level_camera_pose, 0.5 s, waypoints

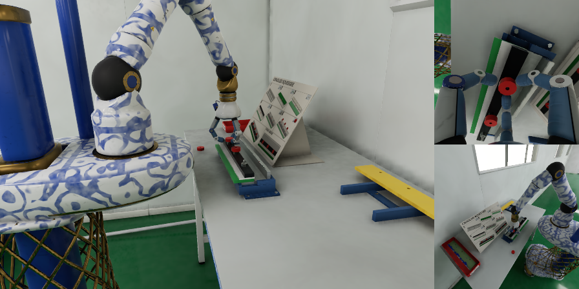R 32 333 1070, 1 100 -1, 100 -1 -1, 36, tips 0 -26 133, 22 13 132, -22 13 133. Base. Camera 406, -1 30 95, 100 4 0
R508583517501600499600499499036t500500500i500500500m500500500 B500500500

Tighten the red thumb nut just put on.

R508583518500600500539500592036
